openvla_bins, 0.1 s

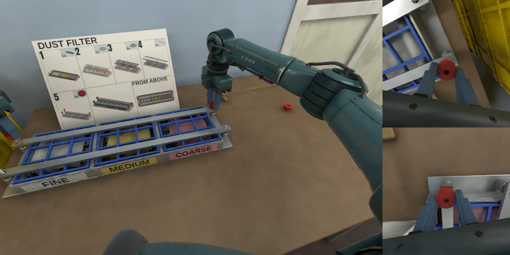R 78 -86 660, -2 73 69, 46 62 -64, 30. L -509 13 525, 1 74 68, -93 -24 27, 30. Base. Head -17 43. Camera 460, 0 -73 -68

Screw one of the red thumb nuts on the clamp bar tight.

128 128 128 128 151 150 59 128 128 128 128 128 128 42 128 128 128 128 128
